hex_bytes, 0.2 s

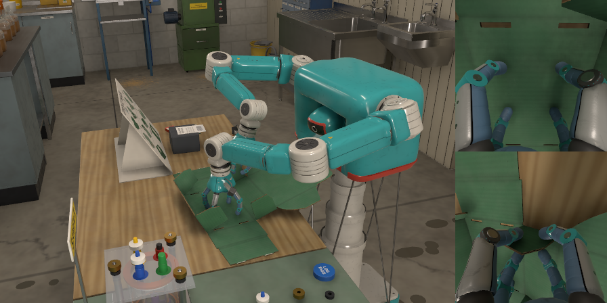R 6 715 1377, -29 95 -9, 89 23 -40, 33, tips 0 -24 123, 23 0 123, 0 23 123, -23 0 123. L -43 762 1202, 0 100 0, -39 0 -92, 86, tips 0 50 123, 50 0 123, 0 -50 123, -49 0 123. Base. Camera 777, -1 43 90, 100 3 0

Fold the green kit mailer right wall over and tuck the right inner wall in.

8188297D59EA693806BC4800800800800800800800800800800800800800800800800800800520800800800800800800800800800800800800800800800
